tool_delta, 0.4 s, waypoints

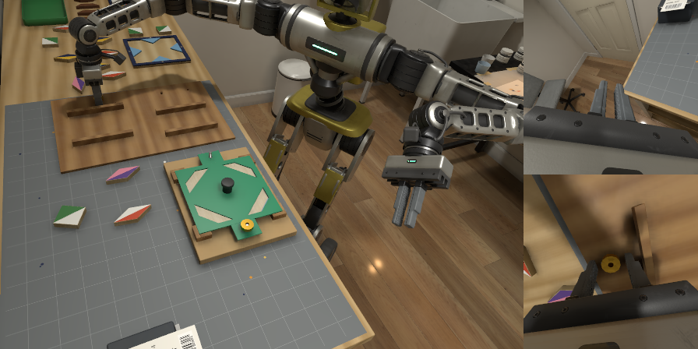R -429 700 1005, 0 100 0, 34 0 -94, 46. L 320 504 432, -28 52 -81, -58 59 57, 13. Base. Camera 725, 8 69 71, 99 -12 0

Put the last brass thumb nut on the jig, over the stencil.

R500501497501499500478 L501502501500499498531 B500500500
